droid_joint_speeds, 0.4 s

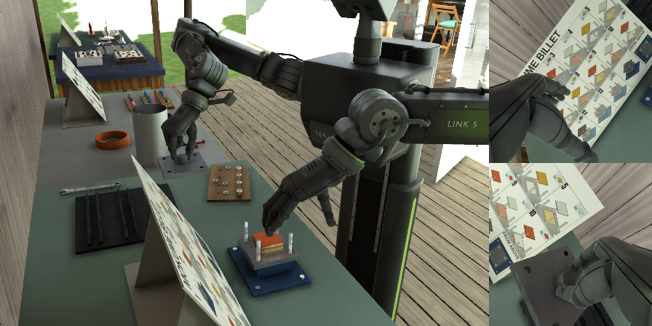R joints 127 57 -117 128 73 -68 73, 476 -189 207, 0 0 -100, 100 2 0, 8, tips 13 26 104, 13 55 105, 5 38 53, -8 36 48, -18 35 43. L joints 122 57 -112 103 105 -55 4, 539 201 242, 0 0 -100, -77 64 0, 81, tips 13 10 103, 18 -89 104, 3 -90 105, -11 -90 102, -24 -88 86. Torso joints 691. Base. Camera 1014 561 619, -63 -65 -42, -71 70 0

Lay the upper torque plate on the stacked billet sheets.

[0.13, -0.50, 0.02, 0.10, 0.10, -0.01, 0.55, 1.00, 0.000, 0.000, 0.000, 0.000, 0.000, 0.000, 0.000, 0.000, 0.000, 0.000, 0.000, 0.000, 0.000, 0.000, 0.000, 0.00, -0.01, 0.00, -0.01, 0.00, 0.00, -0.01, 0.00, 0.000, 0.000, 0.000, 0.000, 0.000, 0.000, 0.000, 0.000, 0.000, 0.000, 0.000, 0.000, 0.000, 0.000, 0.000, -0.001, 0.000, 0.000, 0.000]
